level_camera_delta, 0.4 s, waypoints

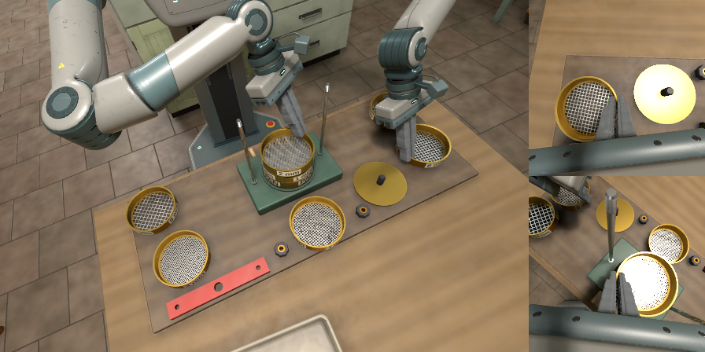R 30 513 443, 33 92 -22, -55 0 -84, 4. L 294 600 415, 24 91 -33, -81 0 -58, 4. Base. Camera 644, -9 84 53, 99 10 0

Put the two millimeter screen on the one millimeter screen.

R500506500500500500496 L500500500500500500496 B500500500
